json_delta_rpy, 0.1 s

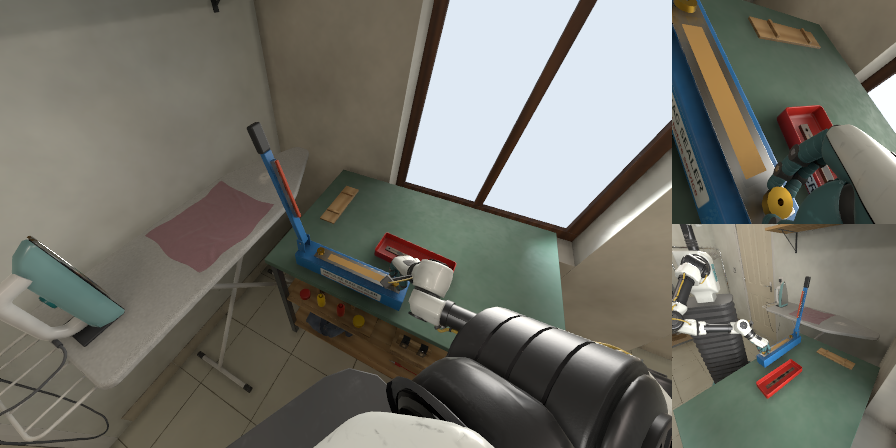R 302 -430 97, 1 0 -100, 92 -40 1, 19, tips 15 29 124, 24 62 126, 6 64 125, -10 43 56, -22 42 51. Base. Head -33 46. Camera 57 -49 793, 58 -37 -72, -54 -84 0

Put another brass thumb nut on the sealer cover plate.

{"arm": {"position": {"x": 0.3, "y": 0.8, "z": 0.3}, "rotation": {"roll": -0.4, "pitch": 0.1, "yaw": -10.2}, "grip": 0.04}}
